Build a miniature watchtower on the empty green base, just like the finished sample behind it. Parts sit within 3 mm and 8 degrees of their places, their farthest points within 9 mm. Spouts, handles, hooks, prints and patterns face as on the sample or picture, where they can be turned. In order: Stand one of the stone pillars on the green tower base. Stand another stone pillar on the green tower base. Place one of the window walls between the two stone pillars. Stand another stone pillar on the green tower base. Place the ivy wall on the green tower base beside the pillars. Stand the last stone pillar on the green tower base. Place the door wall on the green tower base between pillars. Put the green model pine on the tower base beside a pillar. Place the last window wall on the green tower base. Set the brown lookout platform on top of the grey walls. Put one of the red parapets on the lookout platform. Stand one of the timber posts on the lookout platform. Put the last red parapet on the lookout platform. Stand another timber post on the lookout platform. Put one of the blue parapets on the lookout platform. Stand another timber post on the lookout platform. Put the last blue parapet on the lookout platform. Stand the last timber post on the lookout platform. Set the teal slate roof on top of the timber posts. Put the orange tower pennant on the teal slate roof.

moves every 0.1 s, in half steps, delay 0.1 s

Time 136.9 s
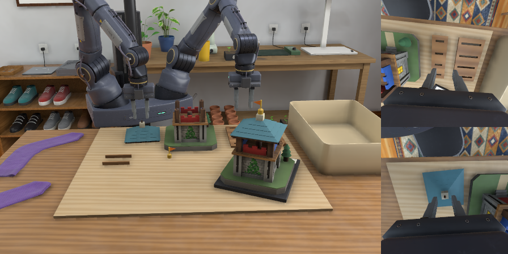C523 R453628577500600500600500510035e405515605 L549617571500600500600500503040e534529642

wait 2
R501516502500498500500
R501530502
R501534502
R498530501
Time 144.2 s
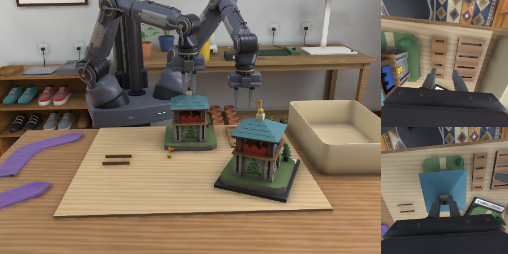C523 R499599561500600500600500503020e432526600 L549617571500600500600500503040e534529642

hold
hold
hold
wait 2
R497490502
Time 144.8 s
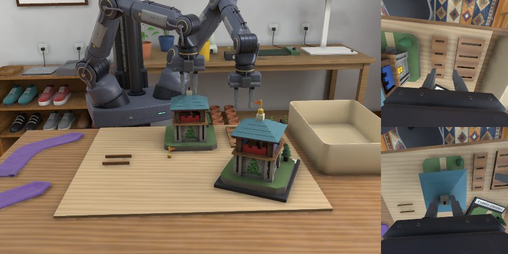C523 R499599561500600500600500503030e432526600 L549617571500600500600500503040e534529642

R497468502
R493458493499494498500
R485466477497482499500
R471484455497462499500
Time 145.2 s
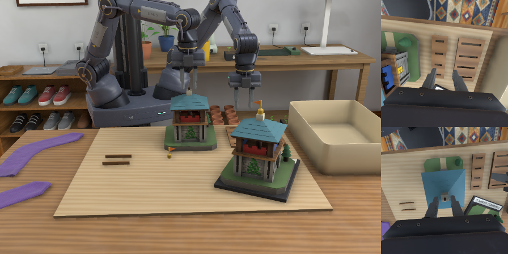C523 R499594561500600500600500503030e431526601 L549617571500600500600500503040e534529642

R459500434497440499500
R456512426494428499500
R459516429493424497500
R462524439494422494500
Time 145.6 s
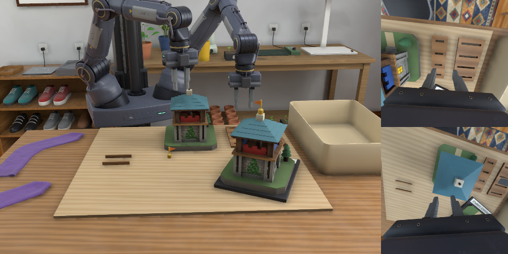C523 R492592548501600497590500543030e426527594 L549617571500600500600500503040e534529642

R468536447494420494500
R472548456497420495500
R478556466497422495500
R484564475497420495500
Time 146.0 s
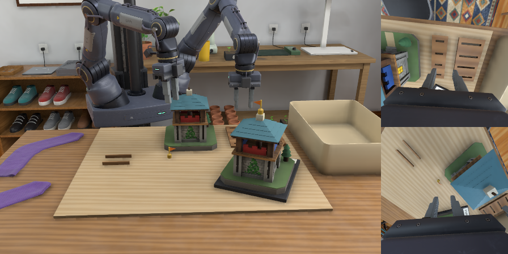C523 R485599536507600496551499586030e419530586 L549617571500600500600500503040e534529642

R488568482497420492500
R491574487500422493500
R492580491500422493500
R492582495500426493500
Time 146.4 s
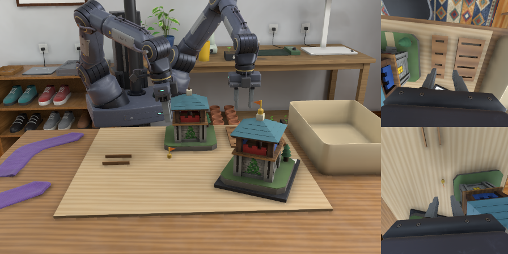C523 R482614531513599501494499600030e415536577 L549616571500600500600500503040e534529642

R494576499501436494500
R496562501501454497500
R498542501501472497500
R499526503499484498500
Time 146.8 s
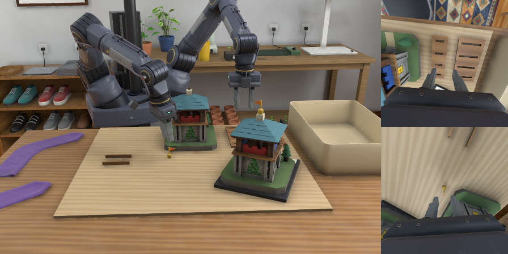C523 R481630530514599509450499586030e414546569 L549617571500600500600500503040e534529642

R499516503
R497510502500498500500
hold
R498502501
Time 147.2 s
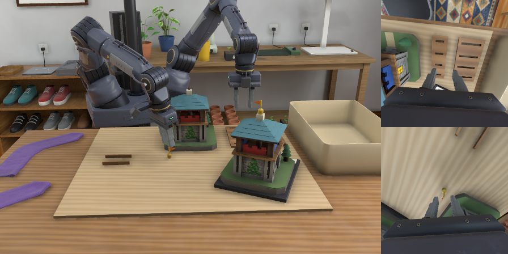C523 R481634530514599510443500582030e414548567 L549616571500600500600500503040e534529642

hold
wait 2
R501512502500510500500
R503524501500520500500
R501538502
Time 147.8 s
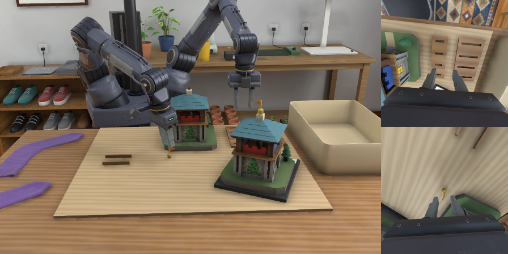C523 R482635530514598510445500584030e414548567 L549616571500600500600500503040e534529642

R499544503
R498540504500502500500
R498528501
R498516501
